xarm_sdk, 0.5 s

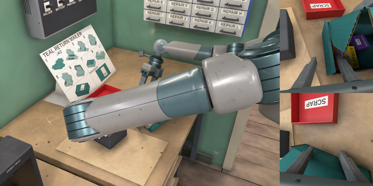R 686 29 46, -5 47 -88, 17 -87 -47, 76. L 548 134 38, 58 -17 -80, 10 -96 28, 57. Base. Camera -111 738 794, 63 -54 -56, -65 -76 2
right.set_servo_cartesian([686.4, 28.6, 46.4, -151.9, -2.1, 9.8])
right.set_gripper_position(503)
left.set_servo_cartesian([548.2, 134.0, 37.9, 160.9, -32.4, 16.5])
left.set_gripper_position(378)
base.move(0.0, 0.0, 0.0)

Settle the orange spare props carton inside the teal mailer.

right.set_servo_cartesian([686.3, 28.5, 46.8, -151.9, -2.0, 9.8])
left.set_servo_cartesian([552.9, 132.2, 29.3, 160.9, -32.5, 16.5])
